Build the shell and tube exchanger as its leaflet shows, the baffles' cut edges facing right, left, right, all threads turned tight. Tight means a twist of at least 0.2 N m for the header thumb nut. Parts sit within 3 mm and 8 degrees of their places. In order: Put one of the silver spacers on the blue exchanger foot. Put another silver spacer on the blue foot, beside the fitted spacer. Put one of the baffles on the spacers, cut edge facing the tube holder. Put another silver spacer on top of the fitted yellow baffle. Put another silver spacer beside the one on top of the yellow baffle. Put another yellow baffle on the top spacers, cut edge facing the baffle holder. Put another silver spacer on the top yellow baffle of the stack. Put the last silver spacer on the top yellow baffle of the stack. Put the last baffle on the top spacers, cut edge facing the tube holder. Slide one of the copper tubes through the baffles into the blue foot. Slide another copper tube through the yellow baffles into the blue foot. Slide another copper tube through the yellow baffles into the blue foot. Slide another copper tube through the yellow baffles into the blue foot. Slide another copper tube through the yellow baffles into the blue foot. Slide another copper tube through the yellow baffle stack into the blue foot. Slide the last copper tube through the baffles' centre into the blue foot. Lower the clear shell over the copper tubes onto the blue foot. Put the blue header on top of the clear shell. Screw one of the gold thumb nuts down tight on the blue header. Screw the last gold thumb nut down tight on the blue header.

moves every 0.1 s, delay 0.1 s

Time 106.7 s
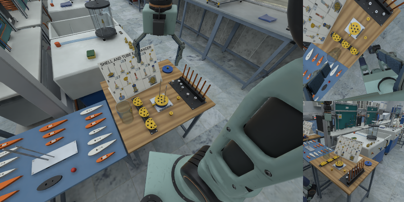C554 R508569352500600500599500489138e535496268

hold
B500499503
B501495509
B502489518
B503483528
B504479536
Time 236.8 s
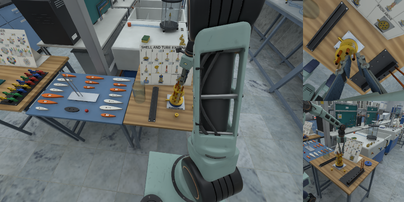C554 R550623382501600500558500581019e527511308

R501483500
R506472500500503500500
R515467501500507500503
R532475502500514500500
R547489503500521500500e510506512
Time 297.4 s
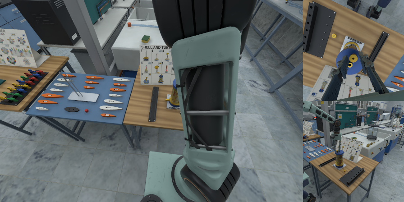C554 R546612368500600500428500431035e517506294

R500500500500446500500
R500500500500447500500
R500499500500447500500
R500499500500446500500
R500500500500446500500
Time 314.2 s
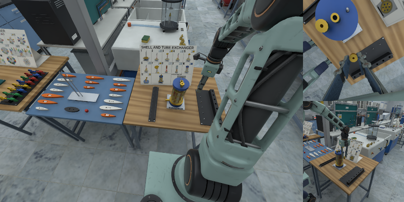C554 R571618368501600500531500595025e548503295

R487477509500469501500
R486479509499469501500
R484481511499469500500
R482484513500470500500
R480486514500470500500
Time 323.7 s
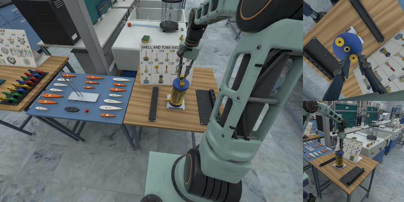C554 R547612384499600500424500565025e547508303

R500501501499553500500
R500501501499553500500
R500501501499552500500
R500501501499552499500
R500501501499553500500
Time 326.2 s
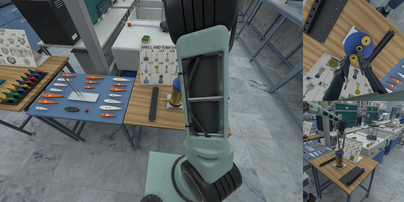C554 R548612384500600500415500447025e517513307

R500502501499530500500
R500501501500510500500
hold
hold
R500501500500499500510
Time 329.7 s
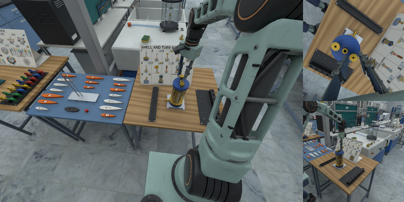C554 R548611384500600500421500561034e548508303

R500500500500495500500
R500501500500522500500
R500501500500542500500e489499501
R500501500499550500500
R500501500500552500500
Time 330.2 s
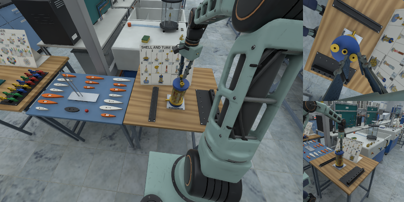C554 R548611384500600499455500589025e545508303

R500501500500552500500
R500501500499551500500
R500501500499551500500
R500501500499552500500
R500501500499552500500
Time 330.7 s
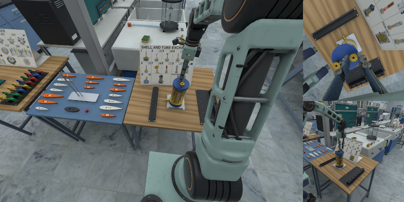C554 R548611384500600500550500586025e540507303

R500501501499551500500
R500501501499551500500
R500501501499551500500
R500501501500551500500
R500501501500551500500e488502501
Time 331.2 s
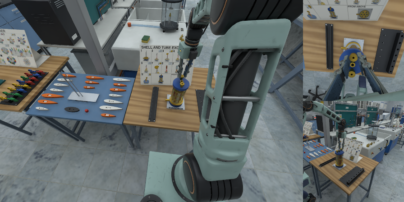C554 R547611384500600499600500507024e536508304

R500501501500552500500
R500501501500551500500
R500501501500551500500
R500501501500551500500
R500501501500551500500
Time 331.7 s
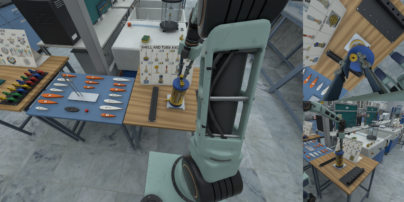C554 R547611384499600500561500421024e530509305

R500501501499552500500
R500502500499551500500
R500502500499551499500e485504504
R500502500499551499500
R500502500499551500500
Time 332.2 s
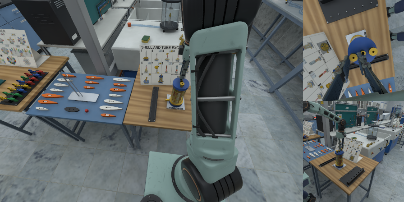C554 R548611384500600500468500405024e523510306

R501502500499551500500
R500502500499551500500
R500502500499551500500
R500502500499548500500
R500502500499530500500e489507504
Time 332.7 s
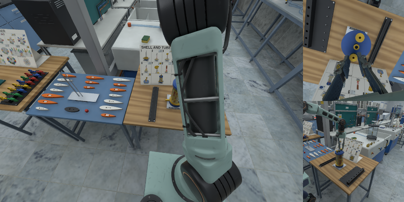C554 R548611384500600500404500472024e516513307

hold
hold
hold
R500502500500498500510
R500502500500494500500
R500502500500475500500
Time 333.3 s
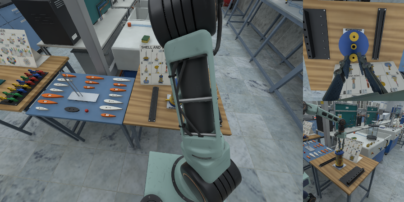C554 R547611384500600500402500479028e515514307

R500500500500456500500
R501499499500448500500
R500499500500446500500
R500500500500446501500
R500500500500446501500
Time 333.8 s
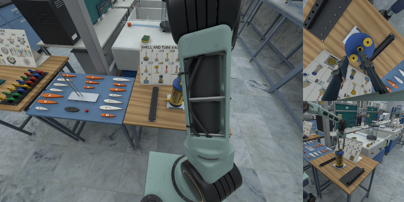C554 R547612384500600499452500412035e523511306

R500500500501446500500
R500500500501447500500
R500500500500446500500
R500499500500447500500
R500500500500447501500
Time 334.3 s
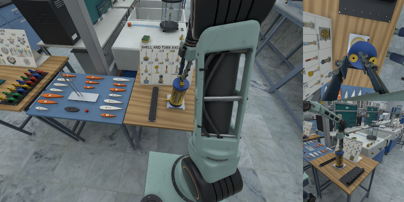C554 R547612384500600499551499414035e530509305

R500500500500447501500
R501500500501447500500
R500500500501447500500e507498498
R500500500500447500500
R500500500500446500500
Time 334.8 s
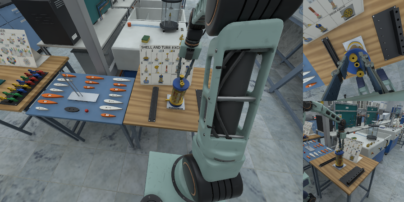C554 R547612384500600500600500498035e535508304

R500500500500446500500
R500500500500446500500
R500500500501447501500
R500500500501447501500
R500499500500447500500
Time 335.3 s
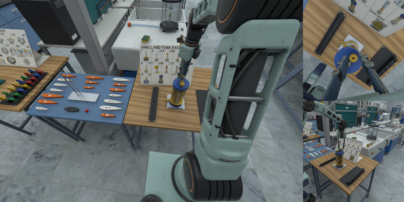C554 R548612384499600500553501585035e541508303

R500500500500447500500
R500500500501446500500
R500500500501446500500
R500500500500447500500
R500500500500447500500e506501500
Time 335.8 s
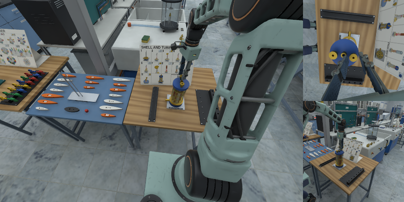C554 R547612384500600500463500593035e545508303

R500500500501446501500
R500500500501451500479
R501500500500470500500
R500500500500495500500
R500500500500523500500
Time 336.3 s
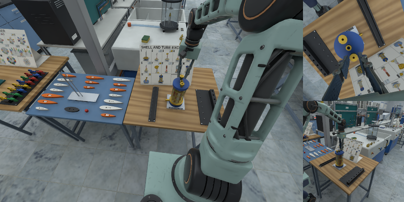C554 R548612384500600499405500532025e549508303

R500500500500544500500
R500500500499553500500
R500500500499554500500
R500500500499554500500
R500500500499554500500
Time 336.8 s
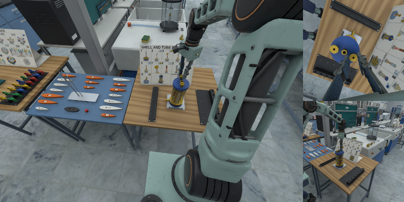C554 R548612384499600500463500593024e545508303

R500500500499553500500
R500500500499553500500
R499500500499554500500
R500500501498553500500
R500500501499554500500
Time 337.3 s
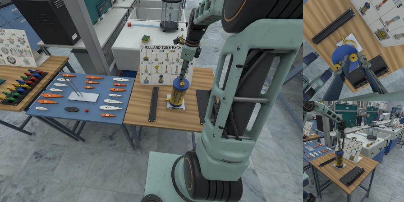C554 R548612384500600500560500580024e540508304

R500501501499554500500e487501502
R500501501500553500500
R500501501500554500500
R500501501500554500500
R500501501499553500500
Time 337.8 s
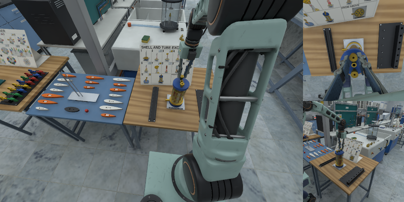C554 R547612384500600500600500490024e534508304

R500501501499554500500
R500501501500554500500
R501501501500554499500
R501501501499553499500
R501501501499554499500
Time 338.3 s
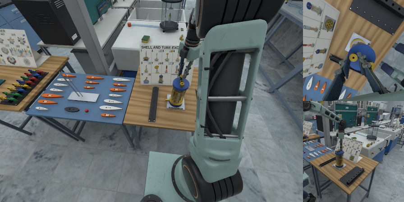C554 R547612384499600500543500410024e528509305

R501501501499554499500e484505503
R501501500499554500500
R501501500499554500500
R501501500499554500500
R501501500499554499500
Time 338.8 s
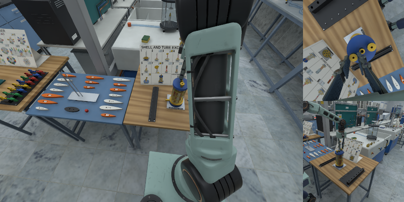C554 R547612384499600500445500417024e521511306

R501501500499554500500
R501501500499550500500
R500501500499531500500
hold
hold
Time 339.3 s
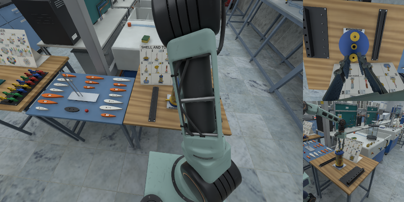C554 R548612384500600500402500481024e516514307

hold
R500501500500499500510
R500501500500494500500
R500501500500475500500
R500500500500456500500e509496498
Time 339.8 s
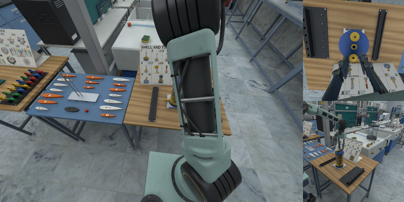C554 R547612384500600500407500464035e517513307

R501500500500448500500
R500500500500447500500
R500499500501446501500
R500499500501446501500
R500500500501446500500
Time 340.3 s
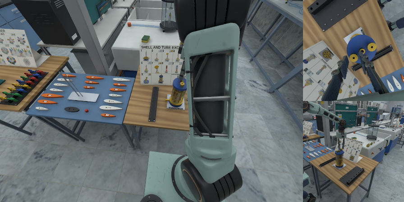C554 R548612384499600500481499402035e524510306

R500500500500446500500
R500500500500447500500
R500500500501447500500
R500500499501447500500
R500499500500446500500
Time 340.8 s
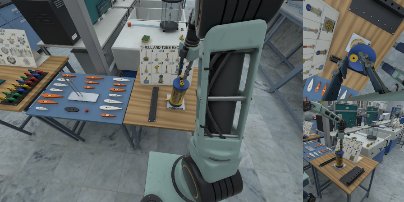C554 R547612384500600500567500426035e530509305

R500500500500446500500
R500500500500446501500
R500500500500446501500
R501500500500447500500
R500500500501447500500e506499499
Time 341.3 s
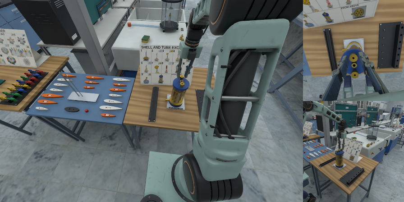C554 R548612384500600499596501529035e537508304

R500500500501447500500
R500500500500447500500
R500500500500446500500
R500500500501446500500
R500500500501446500500
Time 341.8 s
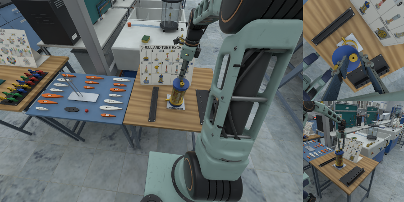C554 R548612384500600500524500597035e542508303

R500499500500447500500
R500500500500446500500
R500500500500447500500
R500500500500446500500
R500500500501446501500
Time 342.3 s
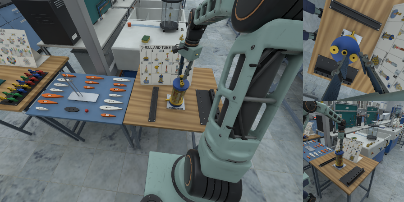C554 R548612384500600499430501571035e547508303

R500500500501450501479
R500500500500471500500
R500500500500495500500
R500500500500523500500
R500500500500544500500
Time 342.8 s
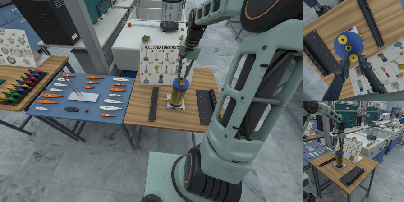C554 R547612384500600500411500545025e549508303

R500501500499553500500
R500501500499555500500e487500502
R500501500499554500500
R500501500499553499500
R500501500499553500500
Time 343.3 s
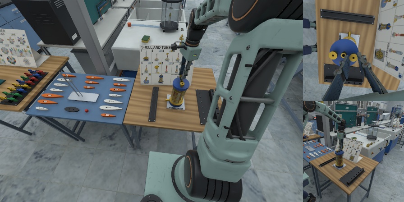C554 R547612384500600500492500600024e543507303

R500501500499554500500
R500501500499554500500
R500501501498553500500
R500501501498554500500
R500501500499553500500
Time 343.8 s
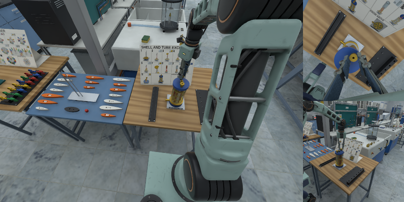C554 R548612384500600499582500558024e538508304

R500501500500553500500
R500501500500554500500
R500501501500554500500e487502502
R500501501500554500500
R500501501500554500500
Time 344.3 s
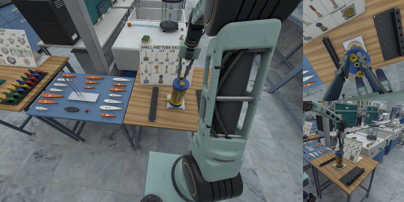C554 R548612384500600500592500460024e532508304

R500501500499554500500
R500501500499554500500
R500501500499554500500
R500501500499553500500
R500501500499554499500
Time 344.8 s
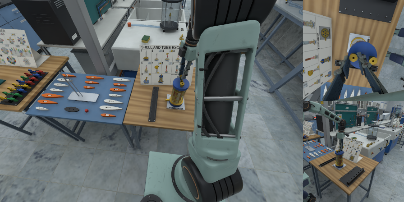C554 R547612384499600500513500401024e527509305

R500501500499553499500
R500501500499553500500e484506505
R500502500499553500500
R500502500499553500500
R500502500499554500500
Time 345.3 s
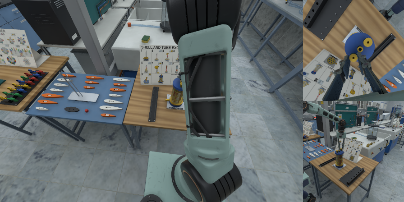C554 R548612384500600500422500437024e519512306

R500502500499550500500
R500502500499531500500
hold
hold
R500502500499500500500
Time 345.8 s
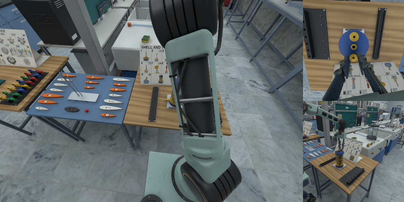C554 R547612384500600500402500481024e515514307

hold
hold
R500500500500500500500
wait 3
R500501500500498500510
R500501500500493500500
